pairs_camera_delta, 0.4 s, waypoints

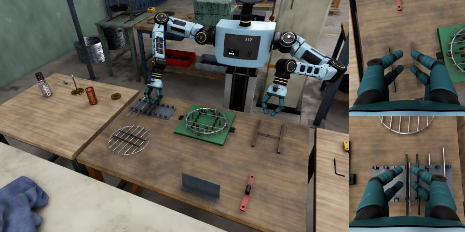R -130 -88 1416, -19 97 13, -90 -22 36, 15, tips 19 -16 131, 19 16 131, -19 16 131, -19 -16 131. L 450 -18 1131, -25 95 19, -82 -31 47, 14, tips 19 15 131, 19 -15 131, -19 -15 131, -19 15 131. Base. Camera 871, -6 -79 -61

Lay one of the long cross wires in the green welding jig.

R: position x=+3 y=+30 z=+22 rotation rx=-0.5 ry=-0.4 rz=-0.2 grip=+1 thumb thumb_x=+0 thumb_y=+0 thumb_z=+0 index index_x=+0 index_y=+0 index_z=+0 ring ring_x=+0 ring_y=+0 ring_z=+0 | L: position x=+0 y=+0 z=+0 grip=-1 thumb thumb_x=+0 thumb_y=+0 thumb_z=+0 index index_x=+0 index_y=+0 index_z=+0 middle middle_x=+0 middle_y=+0 middle_z=+0 ring ring_x=+0 ring_y=-1 ring_z=+0 | base forward=+0 left=+0 turn_left=+0.0
